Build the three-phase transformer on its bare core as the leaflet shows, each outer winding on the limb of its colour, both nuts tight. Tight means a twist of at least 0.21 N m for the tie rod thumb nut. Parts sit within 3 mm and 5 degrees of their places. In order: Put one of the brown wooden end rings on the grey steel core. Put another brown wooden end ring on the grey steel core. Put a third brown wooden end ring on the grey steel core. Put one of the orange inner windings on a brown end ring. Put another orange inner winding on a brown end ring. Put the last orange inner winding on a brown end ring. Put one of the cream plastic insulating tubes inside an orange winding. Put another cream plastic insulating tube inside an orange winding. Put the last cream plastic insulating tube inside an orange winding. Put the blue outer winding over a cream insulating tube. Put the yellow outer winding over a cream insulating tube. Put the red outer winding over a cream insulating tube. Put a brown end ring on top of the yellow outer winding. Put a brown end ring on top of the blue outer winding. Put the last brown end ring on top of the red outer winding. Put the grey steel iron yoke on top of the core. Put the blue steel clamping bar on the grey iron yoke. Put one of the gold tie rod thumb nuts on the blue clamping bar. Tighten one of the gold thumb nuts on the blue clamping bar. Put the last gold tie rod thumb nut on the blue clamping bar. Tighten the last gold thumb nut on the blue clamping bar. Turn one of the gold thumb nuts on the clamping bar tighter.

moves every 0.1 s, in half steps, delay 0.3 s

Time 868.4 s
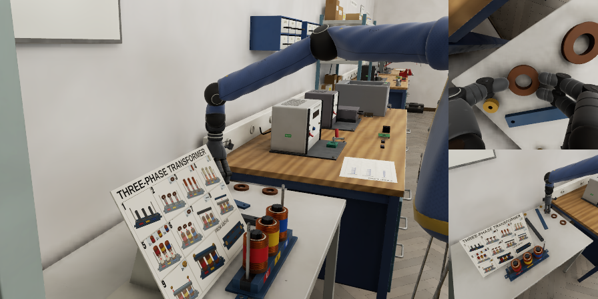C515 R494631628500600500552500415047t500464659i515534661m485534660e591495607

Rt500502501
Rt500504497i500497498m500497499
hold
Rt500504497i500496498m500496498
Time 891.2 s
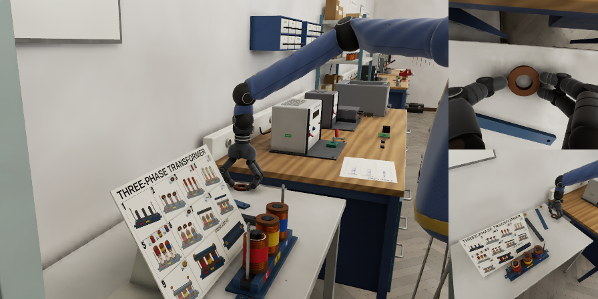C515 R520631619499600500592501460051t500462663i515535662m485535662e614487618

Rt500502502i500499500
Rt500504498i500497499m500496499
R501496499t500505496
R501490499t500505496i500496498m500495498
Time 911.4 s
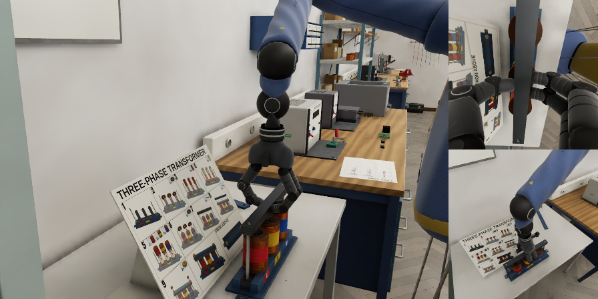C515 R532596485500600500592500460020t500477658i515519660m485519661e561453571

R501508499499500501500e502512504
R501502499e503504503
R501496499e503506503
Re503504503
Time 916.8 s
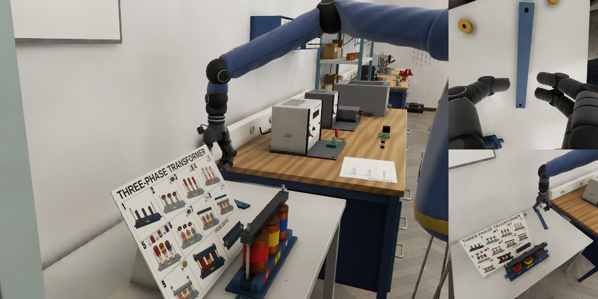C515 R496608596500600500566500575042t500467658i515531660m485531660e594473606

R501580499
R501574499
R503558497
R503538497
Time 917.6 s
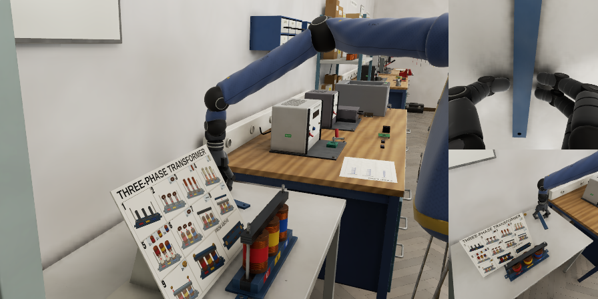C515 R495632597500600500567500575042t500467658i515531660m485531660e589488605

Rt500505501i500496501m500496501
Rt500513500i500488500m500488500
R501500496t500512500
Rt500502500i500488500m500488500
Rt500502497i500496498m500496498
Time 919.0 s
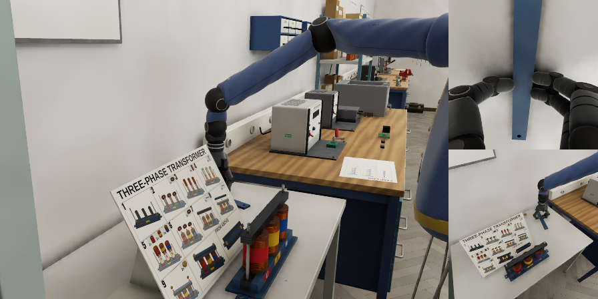C515 R495633597499600500567501575027t500474658i515523659m485523659e589489605

R501462496
R505434488500504500500
R513412477500508500500
R527402457500514500500e530446511
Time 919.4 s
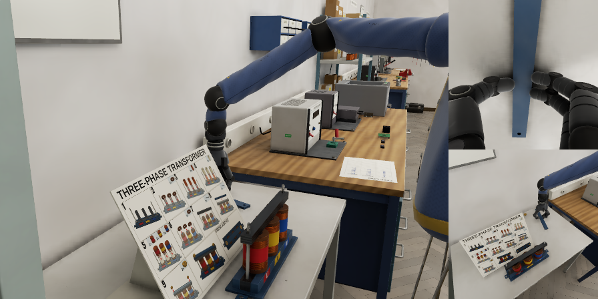C515 R495631597500600500566500575026t500474659i515522660m485522660e589488605

R538404443500520500500e535448512
R546414428499524499500e533458511
R547426421499526499500e529468510
R546434415499528499500e522474506
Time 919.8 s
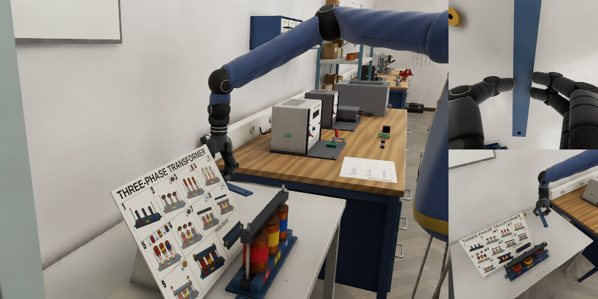C515 R499614591499600501572500570026t500474659i515522660m485522660e594478607

R546434412499530499500e520476505
R544440408499530499500e513480501
R543442404499530499500e505480497
R540446401499530499500e495484493
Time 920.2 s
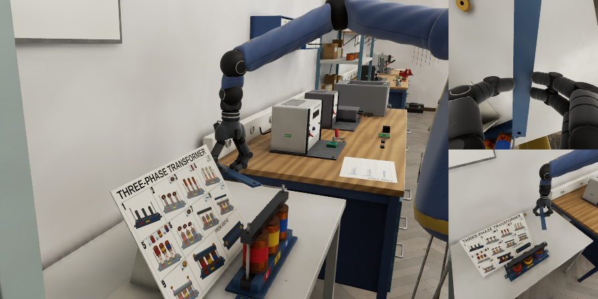C515 R509600575499600501584500554025t500474659i515522660m485522660e602469610

R540448399497532497500e492482491
R535452397497532497500
R534454396500532497500
R531456393500532497500e468478476
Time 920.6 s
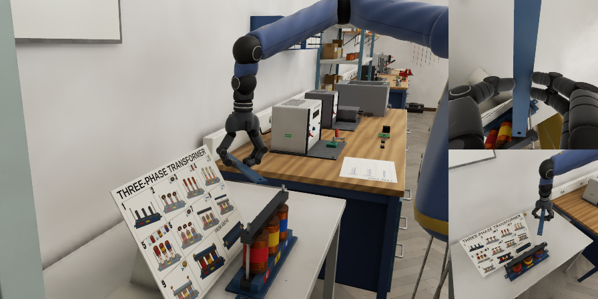C515 R518590556499600501594501535025t500474660i515522660m485522660e604465610

R526460389499534499500e461450463
R523462387499534499500e457450459
R522466385499534499500e451466456
R519472386499532499500e447486458
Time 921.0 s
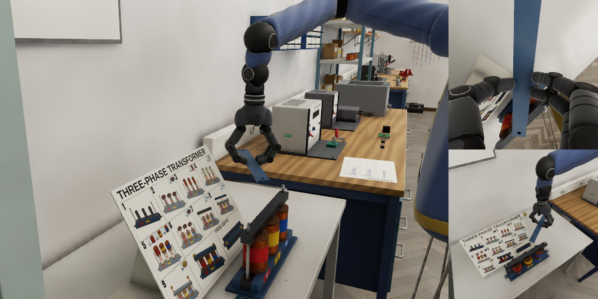C515 R525581535500600501599500512025t500474660i515522660m485522660e599460606

R516476386499532499500e441494455
R511484386499532499500e435500450
R508494386499534499500e429508444
R505516392499530499500e426520442
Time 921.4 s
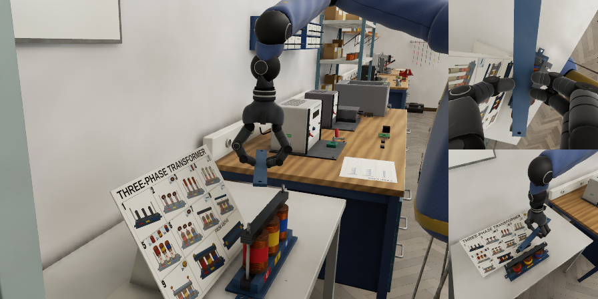C515 R530576512499600501599501487025t500474660i515522660m485522660e588451596

R503532404499526499500e429530444
R502544438500516500500
R501544472499508501500
R503528494
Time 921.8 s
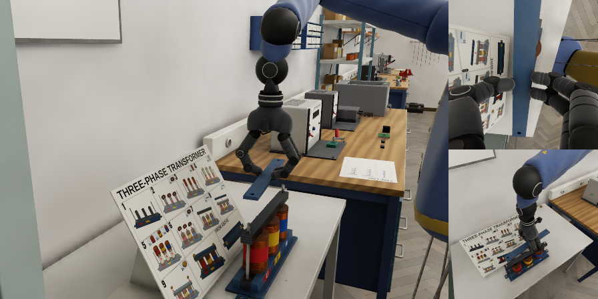C515 R531578490500600501594500465025t500474660i515522660m485522660e572452583

hold
hold
Rt500518488
hold
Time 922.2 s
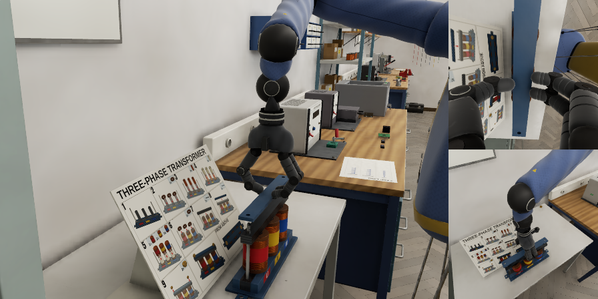C515 R531586485500600500591500459025t500474660i515522660m485522660e565459578

hold
R500496497
R501500499
R501504499
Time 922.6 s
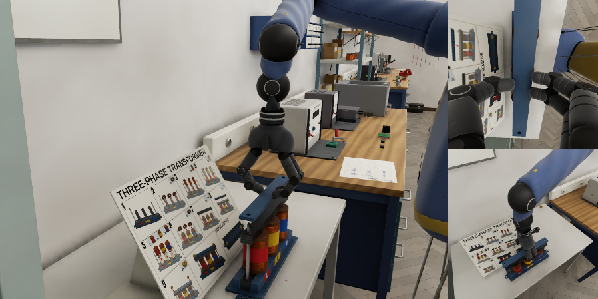C515 R531586484500600500592500460025t500474659i515522660m485522660e565460578

R503504497
R503504497
R501504499
R501504499
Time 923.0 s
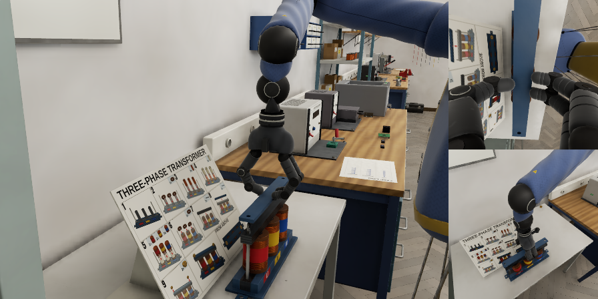C515 R531587485500600500591500460025t500474659i515522660m485522660e564460578

R500502497
R500502497
R500500497
R500494497
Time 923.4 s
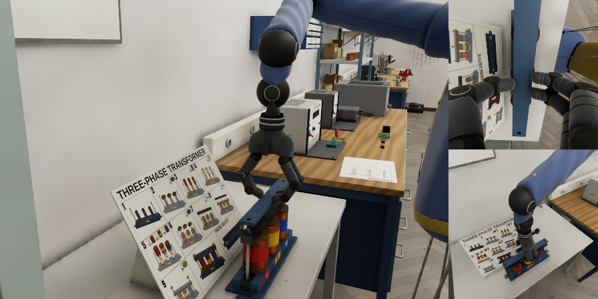C515 R531589485500600500592500460025t500474659i515522660m485522660e564462579

R501492496
R501492496
hold
hold
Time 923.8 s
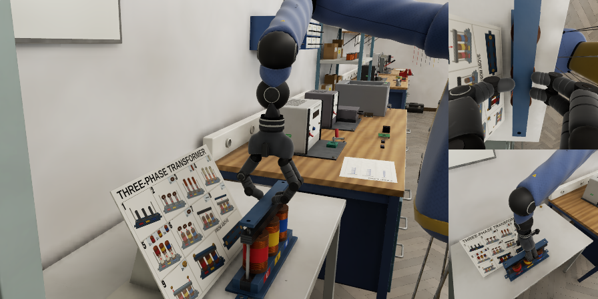C515 R531590485500600500592500460025t500474659i515522660m485522660e564463579

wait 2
R501492496
R501490496
R500490497
hold
R501496499
R501498499
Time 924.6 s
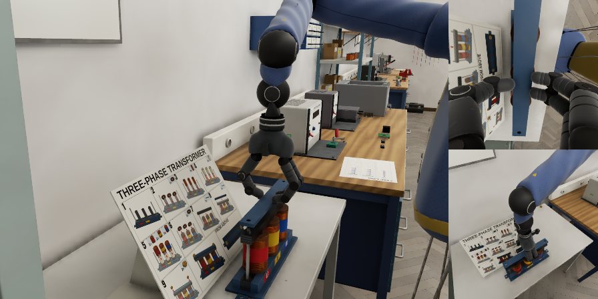C515 R531589485500600500591500459025t500474659i515522660m485522660e564462578

R501500499
R500502497
hold
hold
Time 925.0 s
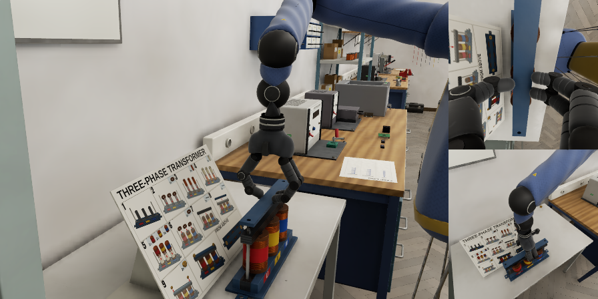C515 R531589485500600500592500460025t500474659i515522660m485522660e564462579

hold
R503496497
R503500497
R501504499
R500504497499500501500
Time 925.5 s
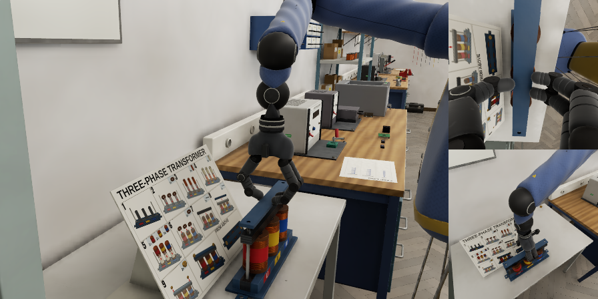C515 R531590485500600500592500460025t500474659i515522660m485522660e564463579

R500504497
R501504496
R501504496
R501504496
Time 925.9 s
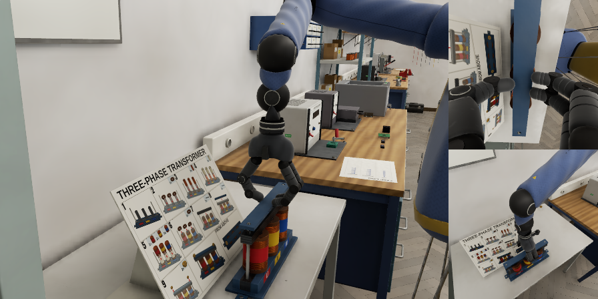C515 R531592485500600500592500460025t500474659i515522660m485522660e564465579

R500504497
R501504499
R501504499
hold
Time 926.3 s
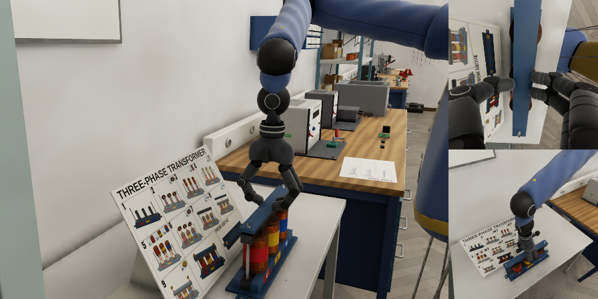C515 R531594485499600499592500460025t500474659i515522660m485522660e563466579

R500494497
hold
hold
hold
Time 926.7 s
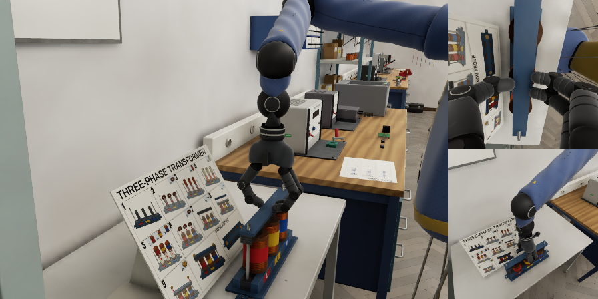C515 R532595485499600499592500460026t500474659i515522660m485522660e563468580

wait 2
Rt500518489i500487494m500487493
R501498496t500509495i500494497m500494497
Rt500499500i500500501m500500501
Rt500498500i500502500m500502500
R500498497t500497500i500503500m500503500
Rt500496500i500505500m500505500
Rt500493500i500508500m500508500
hold
Rt500497500
hold
